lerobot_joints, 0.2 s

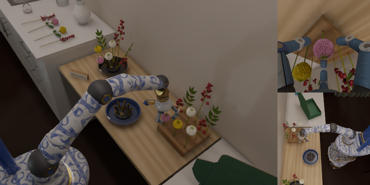R joints -5 47 -8 69 -5 55 -12, 679 -31 922, 16 -16 -97, 96 27 11, 62, tips 0 -39 141, 33 19 141, -34 20 141. Torso joints 507. Base. Camera 39 -532 1911, 46 53 -72, 79 -60 6
{"j1.pos": -5.3, "j2.pos": 46.8, "j3.pos": -7.6, "j4.pos": 68.7, "j5.pos": -4.8, "j6.pos": 55.5, "j7.pos": -12.3, "grip.pos": 44, "thumb_x.pos": 0.0, "thumb_y.pos": -39.3, "thumb_z.pos": 141.2, "index_x.pos": 33.4, "index_y.pos": 19.4, "index_z.pos": 140.8, "middle_x.pos": -33.8, "middle_y.pos": 19.5, "middle_z.pos": 140.8, "t1.pos": 506.6, "forward.pos": 0.0, "left.pos": 0.0, "turn_left.pos": 0.0}

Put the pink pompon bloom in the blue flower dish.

{"j1.pos": -5.1, "j2.pos": 47.3, "j3.pos": -7.6, "j4.pos": 68.7, "j5.pos": -4.8, "j6.pos": 54.8, "j7.pos": -12.3, "grip.pos": 44, "thumb_x.pos": 0.0, "thumb_y.pos": -38.7, "thumb_z.pos": 141.6, "index_x.pos": 33.3, "index_y.pos": 19.5, "index_z.pos": 140.8, "middle_x.pos": -33.4, "middle_y.pos": 19.5, "middle_z.pos": 141.0, "t1.pos": 506.6, "forward.pos": 0.0, "left.pos": 0.1, "turn_left.pos": 0.0}
